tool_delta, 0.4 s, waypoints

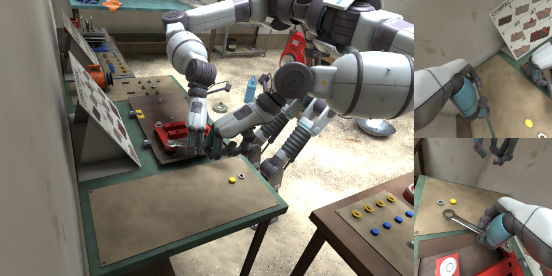R 30 550 736, 4 100 -1, -16 0 -99, 14, tips 22 40 153, 34 75 154, 9 75 154. L 101 433 540, -1 100 0, 93 0 37, 16, tips 24 -33 133, 26 -84 135, 9 -54 93. Base. Camera 608, 7 57 82, 99 -12 0

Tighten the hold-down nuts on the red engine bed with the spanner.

R499515499500500518486t503523492i498491498m499491496 L500500500500500500499t500500500i500500500m500500499
